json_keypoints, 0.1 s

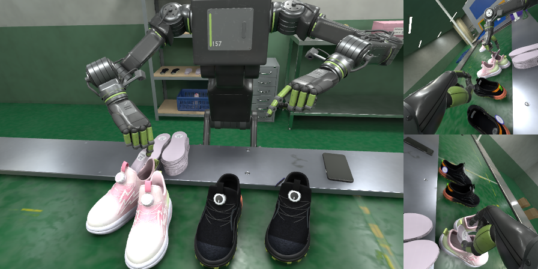R 542 -216 144, -2 0 -100, 58 81 -1, 26, tips 15 18 124, 15 75 125, 6 44 74, -10 40 66, -21 39 59. L 500 173 227, 20 -28 -94, -54 77 -34, 0, tips 33 -78 95, 29 -110 122, 5 -40 64, -10 -38 59, -22 -38 54. Camera 1147 40 513, -88 -13 -46, -13 99 -3
{"right": {"points": [544.1, -216.4, 263.5, 528.6, -235.1, 143.8, 555.2, -197.8, 143.3], "thumb": [15.2, 18.1, 124.4], "index": [15.1, 74.6, 125.3], "middle": [6.1, 43.5, 74.1], "ring": [-9.5, 40.4, 65.7], "little": [-21.2, 38.7, 59.5]}, "left": {"points": [476.3, 206.1, 339.4, 495.0, 180.4, 223.2, 505.8, 165.1, 230.1], "thumb": [32.7, -77.7, 94.6], "index": [28.6, -109.6, 121.5], "middle": [5.5, -40.1, 64.0], "ring": [-10.0, -37.8, 58.8], "little": [-21.5, -37.5, 54.3]}}

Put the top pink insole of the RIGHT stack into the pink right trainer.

{"right": {"points": [531.8, -207.5, 274.5, 523.5, -223.3, 154.7, 542.5, -196.4, 154.3], "thumb": [15.2, 28.4, 124.4], "index": [15.6, 63.5, 125.2], "middle": [6.1, 43.6, 74.3], "ring": [-9.6, 40.4, 65.2], "little": [-20.9, 38.6, 59.4]}, "left": {"points": [476.4, 206.4, 339.2, 495.2, 180.5, 223.1, 506.0, 165.2, 230.0], "thumb": [33.2, -78.6, 94.6], "index": [28.8, -110.0, 121.8], "middle": [5.7, -40.6, 64.3], "ring": [-10.1, -37.9, 58.8], "little": [-21.3, -37.5, 54.1]}}
